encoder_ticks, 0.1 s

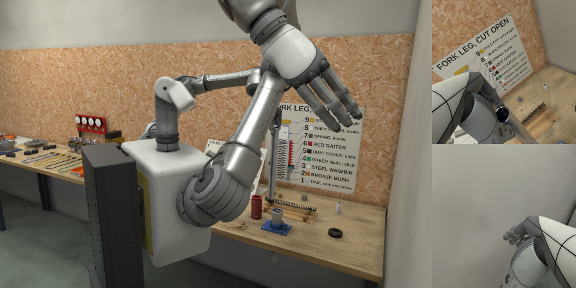R joints 137 14 47 112 -124 -102 11, 194 -423 685, 74 -5 -67, -39 -84 -37, 104, tips 9 -10 133, 25 112 135, 7 113 135, -11 113 131. L joints 113 71 -86 95 -95 78 -110, 649 223 452, 5 -9 -99, -94 -34 -2, 13, tips 15 -30 134, 16 -69 135, 7 -49 67, -11 -47 60. Torso joints 692. Base. Camera -250 -771 741, 50 83 -26, 86 -51 0
3608,2205,2581,3328,643,891,2176,104,9,-10,133,25,112,135,7,113,135,-11,113,131,3330,2857,1064,3127,967,2933,798,13,15,-30,134,16,-69,135,7,-49,67,-11,-47,60,692,0,0,2048

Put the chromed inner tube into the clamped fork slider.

3608,2205,2581,3328,643,892,2175,104,9,-10,133,25,112,135,7,113,135,-11,113,131,3332,2847,1065,3127,965,2938,809,0,16,-70,116,24,-30,115,7,-49,67,-11,-47,60,692,0,0,2048
